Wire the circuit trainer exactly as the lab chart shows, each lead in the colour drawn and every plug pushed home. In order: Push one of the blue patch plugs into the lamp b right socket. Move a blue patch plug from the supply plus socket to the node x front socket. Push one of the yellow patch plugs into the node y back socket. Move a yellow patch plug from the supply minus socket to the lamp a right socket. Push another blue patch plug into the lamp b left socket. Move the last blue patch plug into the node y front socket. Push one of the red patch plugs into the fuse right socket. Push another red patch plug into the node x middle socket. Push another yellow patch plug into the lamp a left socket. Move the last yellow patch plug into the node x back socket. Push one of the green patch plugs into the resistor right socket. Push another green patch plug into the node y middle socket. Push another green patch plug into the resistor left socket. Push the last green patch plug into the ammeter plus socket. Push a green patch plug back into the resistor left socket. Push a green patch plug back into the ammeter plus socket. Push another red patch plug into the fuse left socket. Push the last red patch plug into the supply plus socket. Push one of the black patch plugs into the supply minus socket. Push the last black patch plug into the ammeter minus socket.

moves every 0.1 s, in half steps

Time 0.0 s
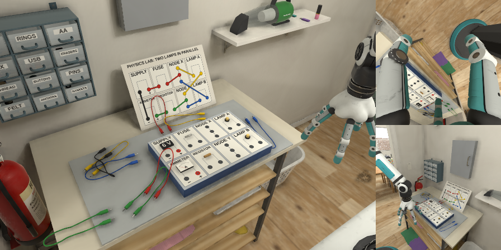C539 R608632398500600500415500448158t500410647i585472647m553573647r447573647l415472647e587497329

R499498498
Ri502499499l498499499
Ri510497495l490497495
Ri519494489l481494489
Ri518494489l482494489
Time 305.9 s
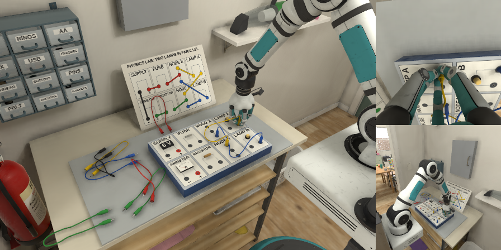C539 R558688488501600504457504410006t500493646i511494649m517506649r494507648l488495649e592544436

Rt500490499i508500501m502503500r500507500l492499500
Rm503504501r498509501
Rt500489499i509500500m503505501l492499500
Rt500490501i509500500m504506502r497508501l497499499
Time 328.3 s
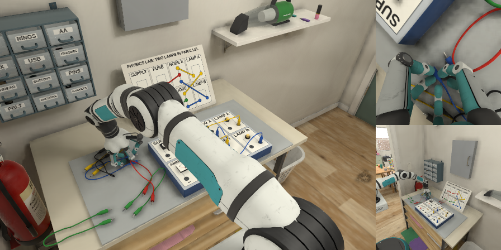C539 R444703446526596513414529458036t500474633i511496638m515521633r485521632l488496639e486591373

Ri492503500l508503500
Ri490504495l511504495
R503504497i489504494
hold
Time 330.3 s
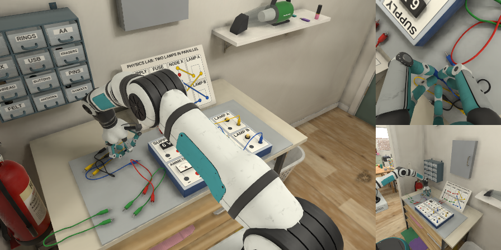C539 R444692446526596512414529458036t500474633i510498639m515521633r485521632l489499640e487582371

hold
hold
hold
Rm498497503r503496503
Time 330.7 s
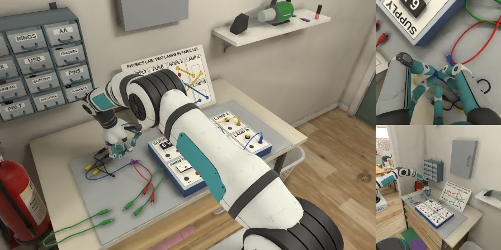C539 R444692446526596513414529458036t500474633i510498639m515521633r485521632l489499640e487582371

Rm501501504r499501504
Rm501502504r498502504
Rm503504505r496505505
Rm503504505
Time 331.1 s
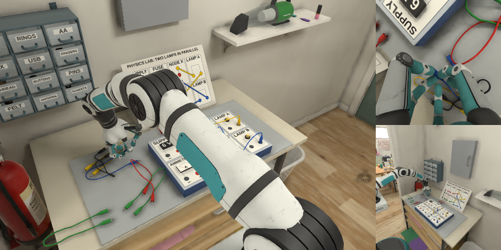C539 R444692446526596513414529458038t500474633i509498639m516522637r484522637l489499640e487582371

Rm503504504r497504504
Rm503504504r497504504
hold
hold
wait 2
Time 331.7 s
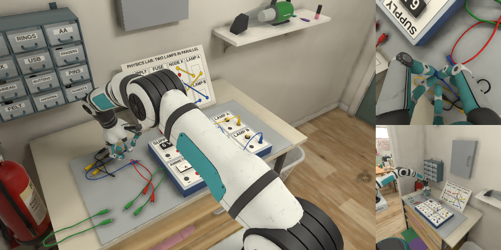C539 R444692446526596513414529458047t500474633i510498640m520528643r480527643l489499640e487582371

Rm503504503r497504503
hold
Rr498503503
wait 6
Rm495494502r505494502
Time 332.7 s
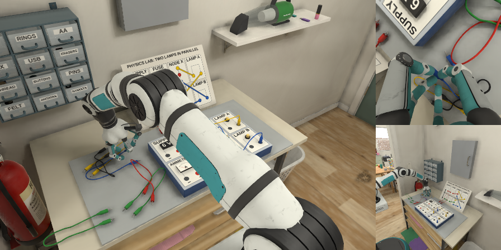C539 R444692446526596513414529458053t500474633i510498640m523532646r477531647l488499640e487582371

hold
Rm495494502r505494502
Rm496493501r505493501
Rm496493501r505493501
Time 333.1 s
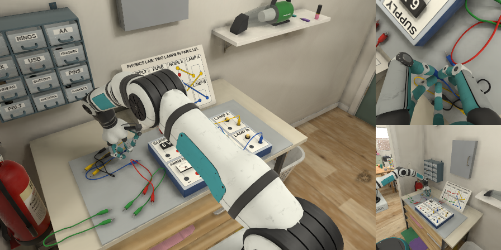C539 R444692446526596513414529458042t500474633i510498640m518525649r482525649l488499640e487582371

Rm496493501r505493501
Rm495494500r505493500
hold
hold
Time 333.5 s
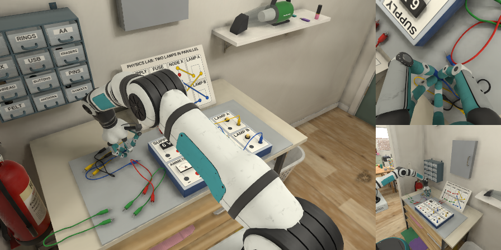C539 R444692446526596513414529458030t500474633i510498640m513518649r488517650l488499640e487582371

Rm495493499r506491498
Rm495493499r506491497
Rm495492498r506492497
Rm494491497r507491496
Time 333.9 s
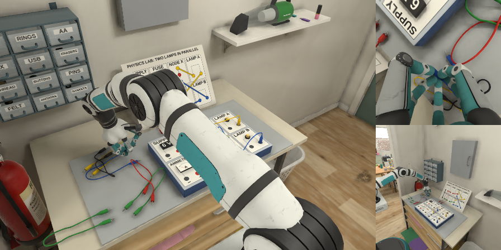C539 R444692446526596513414529458021t500474632i510497640m510513649r491511649l489498640e487582371

Rm493491497r508490495
Ri490503493m492492496l510502493
hold
hold
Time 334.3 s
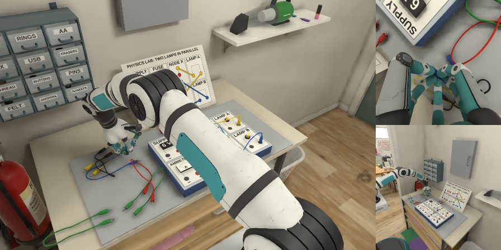C539 R444692446526596513414529458018t500474632i510496640m509509649r492509649l488497641e487582371

hold
hold
Rt500500507i506498500m500499500r500499500l494498499
Rt500509505i508498500m500499500r500499500l492497500
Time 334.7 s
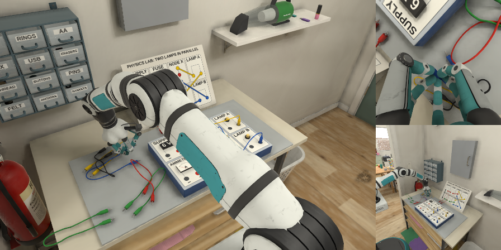C539 R444692446526596513414529458018t500474636i511495639m509509650r491509649l487496639e487582371

Rt500510505i508498500m499500500r501500500l492498500
Rt500510504i510497502m499500500l491497502
Rt500510503i506498502l496499501
Rt500510502i503499502m500498499r501497498l499500501
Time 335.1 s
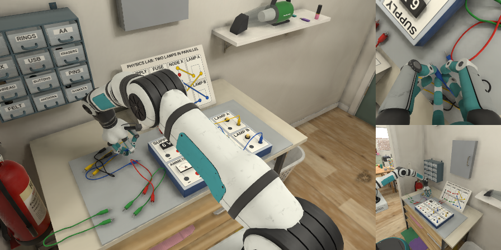C539 R444692446526596513414529458017t500481645i521493641m510512651r491512651l479493641e487582371

Rt500511501i500500501
hold
hold
Rt500492500
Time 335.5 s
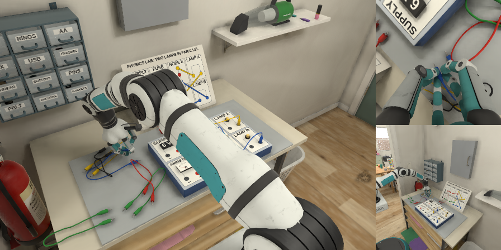C539 R444692446526596513414529458012t500490645i520493642m512511651r489511650l480494641e487582371

Rt500488500r503498499
Rt500490498
Rt500496501i495502501m500504500r500504500l505501500
Rt500511501i493503500m491495495r509494494l508502500
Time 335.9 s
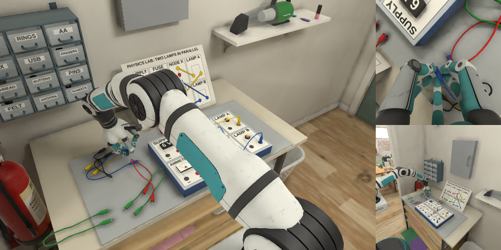C539 R444692446526596513414529458019t500479645i519493642m512511650r489511650l481494642e487582371

Rt500511502i493503500m489494495r510493494
Rt500512500i492503500m490493495l508502500
Rt500512499i492503500r506496497l508502500
Rt500514497m495494496l508503500
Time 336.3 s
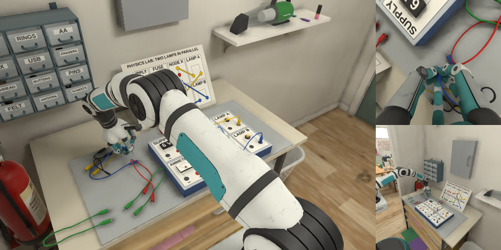C539 R444692446526596513414529458008t500487650i513496644m507510649r493509648l489496643e487582371

Rt500518494i492503499l508503499
hold
hold
Rt500501497i492501499l506500500
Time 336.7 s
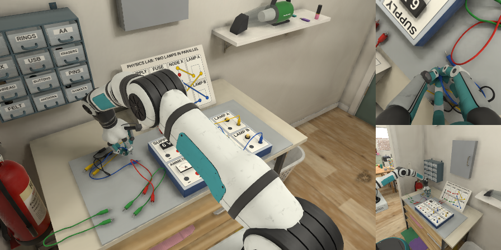C539 R444692446526596513414529458009t500491650i512498646m508513650r493511649l491499644e487582371

Rt500492500i491499499l509499499
Rt500492499i491498499l509498499
Rt500497496i490498498l509499498
Rt500507495i488502495r504495497l510502497
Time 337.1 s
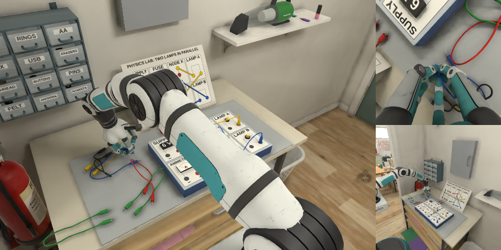C539 R444692446526596513414529458008t500483648i513492650m507508648r496507647l491494648e487582371

Rt500510496i487505494m497496497r502497498l512506493
hold
Rt500508498i494506496m496495496r501496498l502503497
Ri494508495m493490493r501493496l501502498
